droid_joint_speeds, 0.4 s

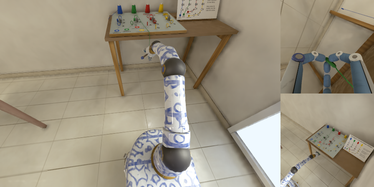R joints 8 50 10 57 -3 23 -6, 853 -28 608, 77 4 -64, 64 2 77, 12, tips 0 -14 132, 11 6 132, -13 7 132. Torso joints 82. Base. Head -6 51. Camera 15 142 1100, 62 -7 -78, -11 -99 0

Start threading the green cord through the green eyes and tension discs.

[0.00, 0.00, 0.00, 0.00, 0.00, 0.00, 0.00, 0.95, 0.000, 0.000, 0.000, 0.000, 0.000, 0.000, 0.000, 0.000, 0.000, 0.000, 0.000, 0.000, 0.000, 0.00, 0.00]
